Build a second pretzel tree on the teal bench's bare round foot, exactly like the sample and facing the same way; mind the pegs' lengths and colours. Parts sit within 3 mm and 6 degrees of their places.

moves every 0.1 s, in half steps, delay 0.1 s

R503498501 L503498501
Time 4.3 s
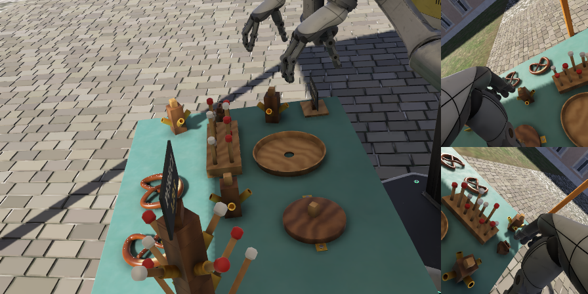C533 R521630595500600500403500474104t509490633i525612635m507613635r489613631e574643653 L539609492500600500597500526104t509510633i525388635m506387635r489387631e601600429

B501503500
B502509500
B505519500
R502498495 B508529500
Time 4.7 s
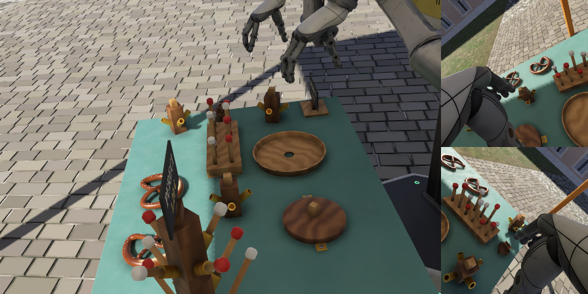C533 R521630593500600500403500474104t509490633i525612635m507613635r489613631e574643652 L539609490500600500597500526104t509510633i525388635m506387635r489387631e601600428

B510539500
B512547500
B514554499
B515559499
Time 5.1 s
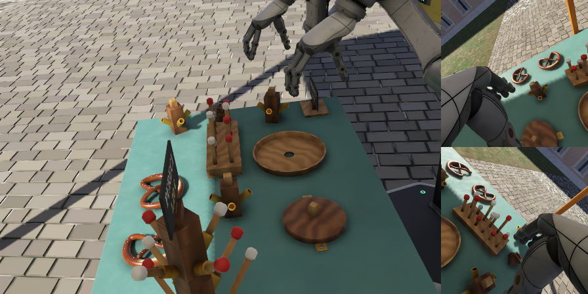C533 R521630575500600500403500474104t509490633i525612635m507613635r489613631e574643636 L539609472500600500597500526104t509510633i525388635m506387635r489387631e602600412

B516565500
B517568500
B518570500
B518569500
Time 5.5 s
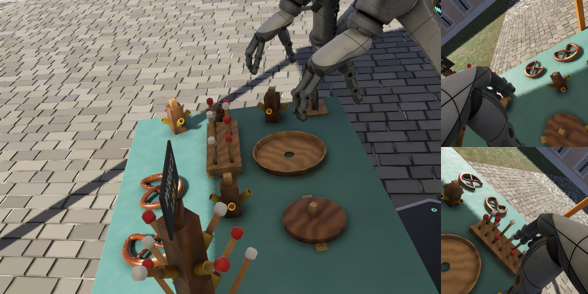C533 R522630547500600500403500474104t509490633i525612635m507613635r489613631e575643609 L539609444500600500597500526104t509510633i525388635m506387635r489387631e601600385

B518569499
B517566499
B516562500
B514556500
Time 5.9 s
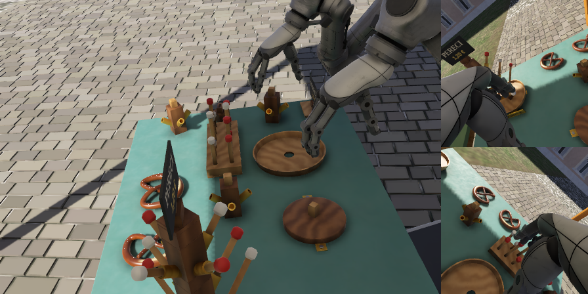C533 R522630521500600500403500475104t509490633i525612635m507613635r489613631e575643580 L539609419500600500597500525104t509510633i525388635m506387635r489387631e601600356

B512549500
B510541500
B509532500
B506523500
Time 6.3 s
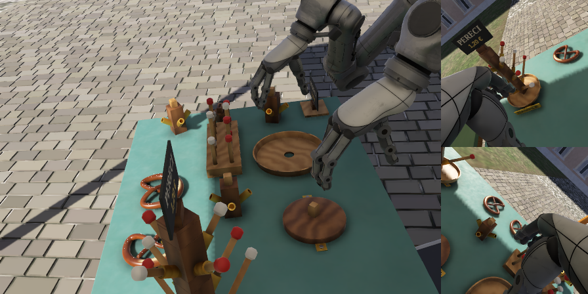C533 R522630499500600500403500475104t509490633i525612635m507613635r489613631e575643559 L539609397500600500597500526104t509510633i525388635m506387635r489387631e602600335

B503513500
hold
hold
hold
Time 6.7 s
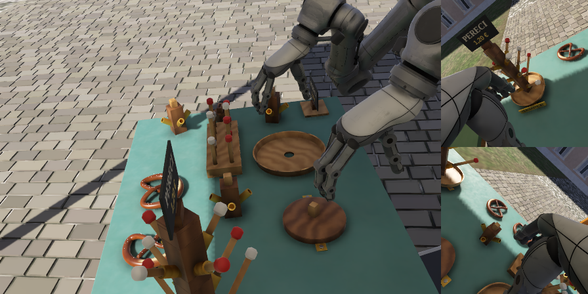C533 R522630493500600500403500475104t509490633i525612635m507613635r489613631e575643552 L539609390500600500597500525104t509510633i525388635m506387635r489387631e601600328

hold
hold
hold
hold
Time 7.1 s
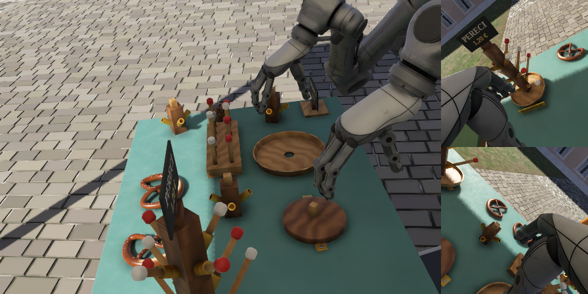C533 R522630493500600500403500475104t509490633i525612635m507613635r489613631e575643552 L539609391500600500597500525104t509510633i525388635m506387635r489387631e602600328

hold
Lm500501500
Li498500500m499513501r500507501
Li495500500m499546486r499535497
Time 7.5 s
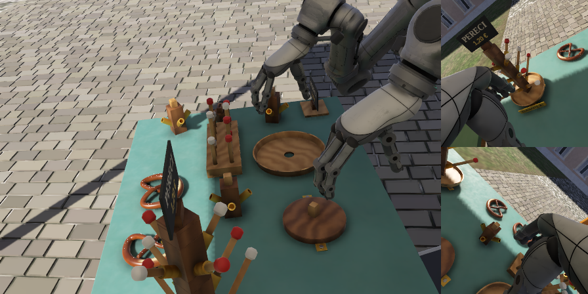C533 R522630494500600500403500475104t509490633i525612635m507613635r489613631e575643552 L539609391500600500597500525104t509510633i525388635m506388635r489387631e602600328

Li493500500m499557464r499564471
Li494500499m501545452r500556448
Li498500500m501519465r500528448
Li498498499m501505485r501506474
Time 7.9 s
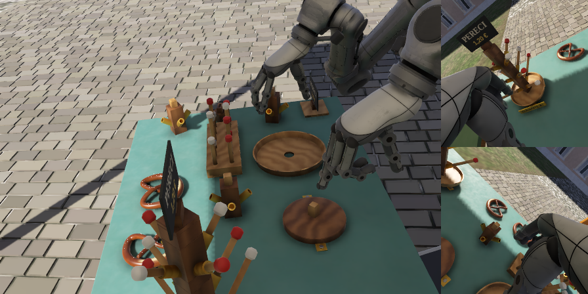C533 R522630494500600500403500475104t509490633i525612635m507613635r489613631e575643552 L539609391500600500597500525074t509510633i517390635m506451593r488455590e602600328

Li499497499m500502493r501501493
Lm500500495r501500496
Rm500499500
Ri498500500m499487501r500493501 Lr500500497
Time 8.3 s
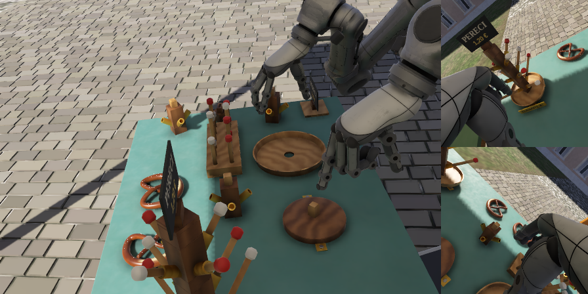C533 R522630494500600500403500475104t509490633i525612635m507613635r489613631e575643552 L539609391500600500597500525074t509510633i516388634m506453581r489456573e602600328

Ri495500500m498454486r499465497
Ri493500499m499443464r500436470
Ri494500499m501455452r500442450
Rm501481465r503472448
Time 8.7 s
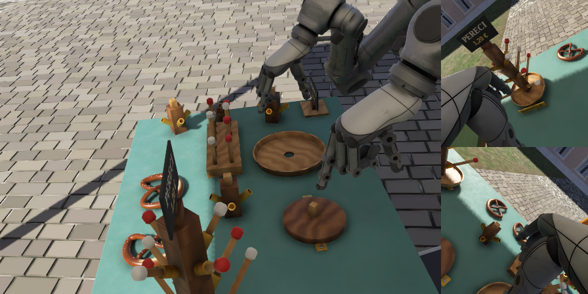C533 R522630494500600500403500475079t509490633i519612635m505558610r487557614e575643552 L539609391500600500597500525074t509510633i516388634m506453581r489457572e602600328

hold
Rm501498493
Rm501500495r500500496
Rr500500498
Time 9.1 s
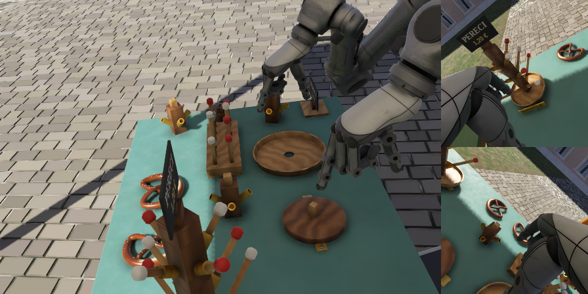C533 R522630494500600500403500475073t509490633i517612634m506547583r489544573e575643552 L539609391500600500597500525074t509510633i516388634m506453581r489457572e602600328

R501504502504492498500
R499516503512480497500
R496530506519466493500
R496542511525454488500e492470546
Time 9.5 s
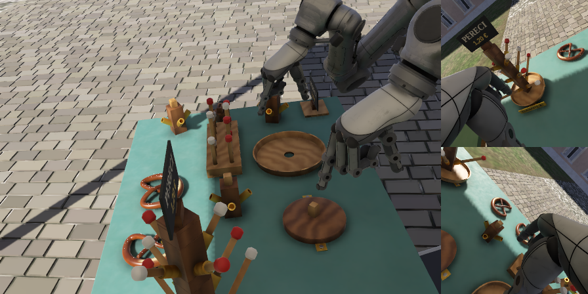C533 R522632494502600506406504466074t509490633i517612634m507547581r489544571e575642554 L539609391500600500597500525074t509510633i516388634m506453581r489457572e602600328

R499552521530440483500e490458561
R500562531530430479500e490448571
R502568546525422474500e494438579
R507570559521418470500e497426584
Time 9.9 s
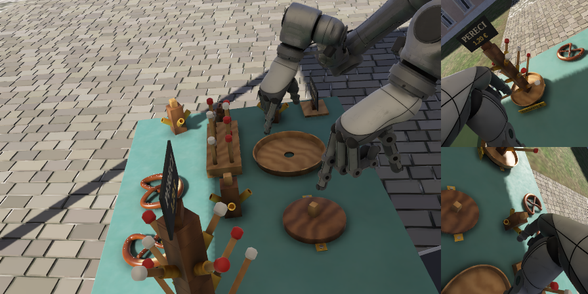C533 R521644500507595529431526432074t509490633i517612634m507547581r489544571e573634565 L539609391500600500597500525074t509510633i516388634m506453581r489457572e602600328

R511566573512418465500e501416584
R514558582500424464500e505408582
R515546590490430467500e508400581
R515532595481440469500e512398574
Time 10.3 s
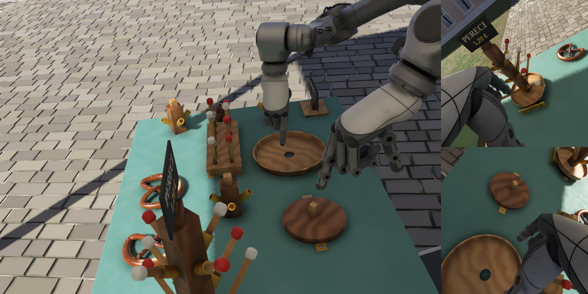C533 R523657515509591540487541410074t509490633i517612634m507547581r489544571e573618582 L539609391500600500597500525074t509510633i516388634m506453581r489457572e602600328

R511516595472452476500e515394566
R504500589467466483500e517394556
R498486581465476493500e518396547
R491476573465486502500e518404536
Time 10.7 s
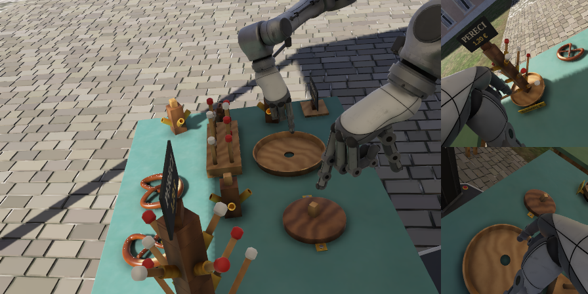C533 R525660534512596526522523405074t509490633i517612634m507547581r489544571e577596596 L539609391500600500597500525074t509510633i516388634m506453581r489457572e602600328

R487470564468492507500e521414530
R483468555474496511500e519428522
R480470545479500512500e516444514
R484474535486502512500e511460508
